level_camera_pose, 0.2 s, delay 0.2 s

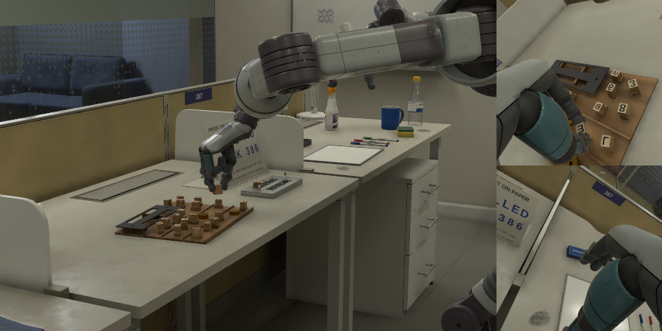R 332 267 2578, 0 100 0, -81 0 59, 119, tips 21 -14 152, 30 130 154, 6 130 155. L -83 477 2052, -1 100 -1, 83 2 55, 3, tips 21 -40 153, 24 -73 155, 9 -55 79. Base. Camera 555, 0 20 98, 100 0 0
R583567894500600500419500559119t500500500i500500500m500500500 L479619763499600499583502555003t500500500i500500500m500500500 B500500500

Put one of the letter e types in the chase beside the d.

R583567895 L492616790501599490599500513000t501487496i502514496m500499499
